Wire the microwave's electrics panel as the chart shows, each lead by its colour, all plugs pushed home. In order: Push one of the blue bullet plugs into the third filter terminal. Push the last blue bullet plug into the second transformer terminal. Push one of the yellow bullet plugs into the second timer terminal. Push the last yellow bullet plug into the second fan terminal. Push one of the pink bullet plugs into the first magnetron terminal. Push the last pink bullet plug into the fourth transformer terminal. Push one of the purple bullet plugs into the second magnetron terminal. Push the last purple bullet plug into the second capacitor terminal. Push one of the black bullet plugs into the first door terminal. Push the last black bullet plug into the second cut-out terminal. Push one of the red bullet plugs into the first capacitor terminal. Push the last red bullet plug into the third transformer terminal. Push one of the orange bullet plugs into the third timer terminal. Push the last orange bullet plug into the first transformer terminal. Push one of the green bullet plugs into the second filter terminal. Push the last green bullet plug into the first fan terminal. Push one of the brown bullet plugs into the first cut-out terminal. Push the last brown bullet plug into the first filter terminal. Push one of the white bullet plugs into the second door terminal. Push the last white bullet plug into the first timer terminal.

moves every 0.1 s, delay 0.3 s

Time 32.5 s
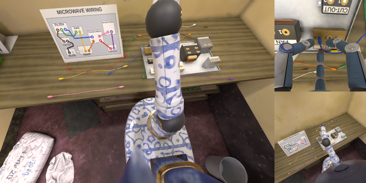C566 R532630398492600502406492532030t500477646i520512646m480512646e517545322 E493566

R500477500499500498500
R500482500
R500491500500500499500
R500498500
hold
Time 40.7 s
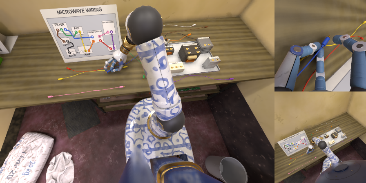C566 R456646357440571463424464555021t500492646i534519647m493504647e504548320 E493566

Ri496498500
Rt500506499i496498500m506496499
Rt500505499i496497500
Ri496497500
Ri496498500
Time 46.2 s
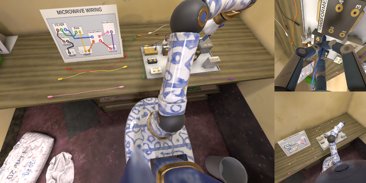C566 R582613389467591525476518405000t500497648i511506645m496507650e535547327 E493566

R500500500
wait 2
R500499500495499500500
R500498501488499499500
R501498501485498499500
R501498501486498499500
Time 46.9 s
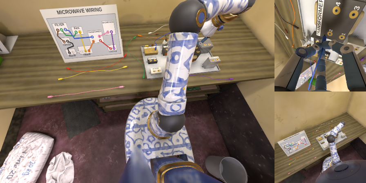C566 R582615389468591525473517405000t500497648i511506645m496507650e535549329 E493566

R500499500491498499500
hold
hold
hold
hold
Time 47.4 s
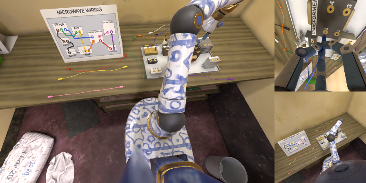C566 R582614388469595505476497403000t500497648i511506645m496507650e538555335 E493566

hold
hold
hold
hold
R503503501500500501500
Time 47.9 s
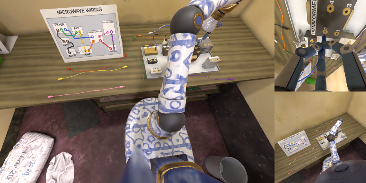C566 R582614388469595504476497403000t500497648i511506645m496507650e538555335 E493566

R504506501
R503507501
R500505500
R499503499
R498503499
R498502499
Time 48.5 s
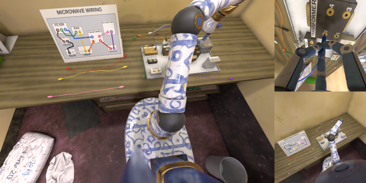C566 R583616389468595504476496403000t500497648i511506645m496507650e539556336 E493566

R498502500
R499502500
R499503500
R499504500
R500504500
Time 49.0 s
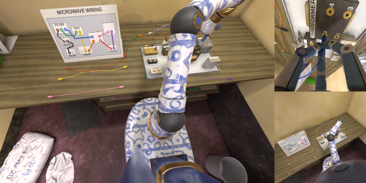C566 R582618388468595504476496403000t500497648i511506645m496506650e538556336 E493566

hold
hold
hold
hold
hold
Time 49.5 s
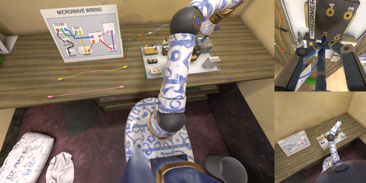C566 R582619388468595504476496403000t500497648i511506644m496506650e538556336 E493566

R499503498499500494500t500507496m511490493
R498504496498500487500t500502498i497499501m505493495
R496503497498500484500t500495498i498499502m498497496
R497502499498500484500t500494499m496499497
R499501500498500490500t500494499i499501502m497501497
R499500500499500496500i500501503
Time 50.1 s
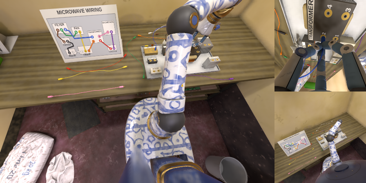C566 R582619388476597503476497403000t500496648i510506644m495506650e533555335 E493566

Rt500499500i501502503
hold
hold
hold
Rm501500501
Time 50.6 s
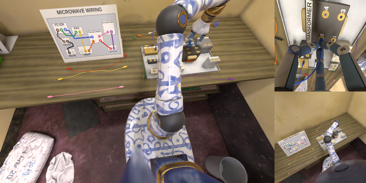C566 R582619387491600501475499403005t500489646i508504647m490505646e526554334 E493566

hold
Ri500501500
hold
Ri499501499
hold
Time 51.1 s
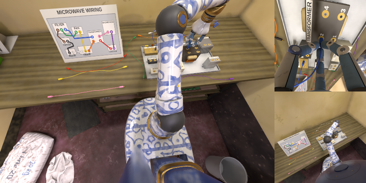C566 R582619387491600501475499403005t500490647i509505648m491505647e526554334 E493566

hold
R500499500t500503500m503498500
R500498500t500505500i499500500m505497500
Rt500505500m505497500
Rt500505500m506497499
R500502501t500506499m507496498
R501505501t500504498i495497498m507496497
R501508501t500508496i490494495m511493494
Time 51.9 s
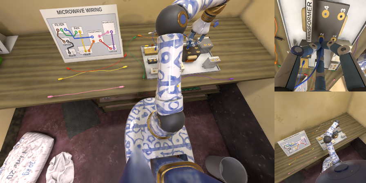C566 R582619387491600501475499403001t500493647i509505647m493504648e526554334 E493566

R500510500i489494495e497505504
R499511500
R499514500
hold
R500512500t500508496i489495495m511494494
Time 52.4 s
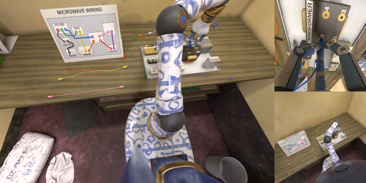C566 R582620388491600502476499403000t500495647i510504647m494503648e526555335 E493566

R500506500t500509495i488494494m513495492
R500502500t500510495i487493494m514494492
R500501500t500511494i486493493m515494491
Rt500512494i485492492m516493491
Rt500512493i484492491m517493490
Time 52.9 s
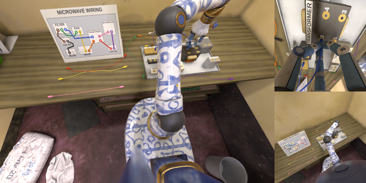C566 R582621388491600502476499403000t500494648i509505647m493501648e525555335 E493566

hold
hold
hold
hold
Rt500510495i485492492m515494491
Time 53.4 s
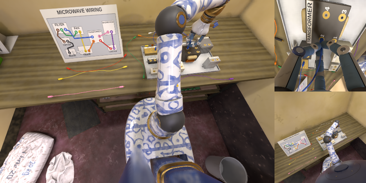C566 R582620388491600501476499403000t500495647i510505647m494501648e526555335 E493566

Rt500501497i493497495m506499495
Rt500489499i505503498m493507498
Rt500487499i510506499m487510499
Rt500484501i511507501m486510500
R500500500t500491501i508505501m490506501
Ri503502500m496502500
hold
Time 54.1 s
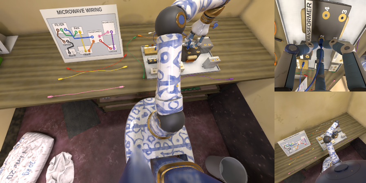C566 R582621387491600501476499403017t500484646i515508646m486508646e525555334 E493566

hold
hold
R500499500
hold
R500496500
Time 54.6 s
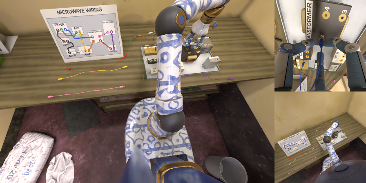C566 R582621387491600501476499403030t500477647i520511646m480511646e525555335 E493566

R500490500
R500483500
R500480500500500499500
R500478500
R499477500500500498500
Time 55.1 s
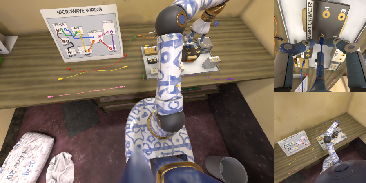C566 R582618387491600501475499403030t500477647i520511646m480511646e526555334 E493566

R500477500
R500477500499500498500
R501480500
R500489500500500499500
hold
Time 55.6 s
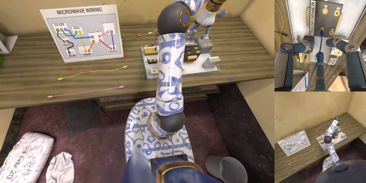C566 R582606387494600501475500403030t500477647i520511646m480511646e527552332 E493566

hold
hold
hold
hold
hold
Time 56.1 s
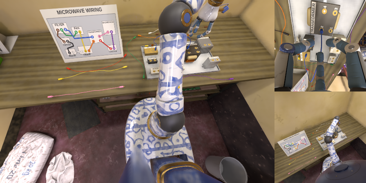C566 R582602387495600501475500403030t500477647i520511646m480511646e527551331 E493566

hold
hold
hold
hold
hold
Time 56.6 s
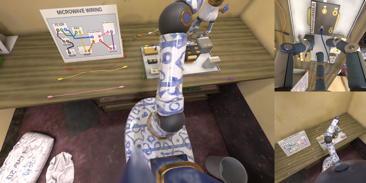C566 R582602387495600501475500403030t500477647i520511646m480511646e527551331 E493566

hold
hold
hold
hold
hold
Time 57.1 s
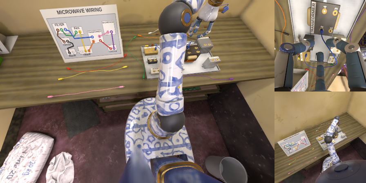C566 R582602387495600501475500403030t500477647i520511646m480511646e527551331 E493566

hold
R491501498500496500500
R480502495500492500500
R467504491500486500500e473490485
R457507488500481499500
R449511487500478499500
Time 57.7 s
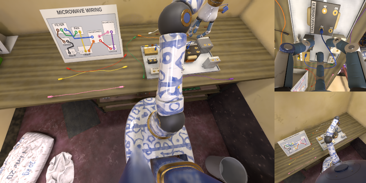C566 R581603387495600501477500403030t500477647i520511646m480511646e526551330 E493566

R445513486500477500500
R445515486500477500500
R444516485499477500500
R445517486499477500500e479492471
R445517486500476500500e482493472
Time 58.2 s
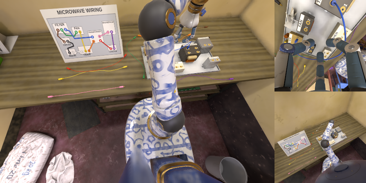C566 R558607381496600500511500401030t500477647i520511646m480511646e510544318 E493566

R445517486500476501500e486494472
R446517485500477501500e489495475
R446517486500477501500
R445517486500477501500
R446518486500477501500
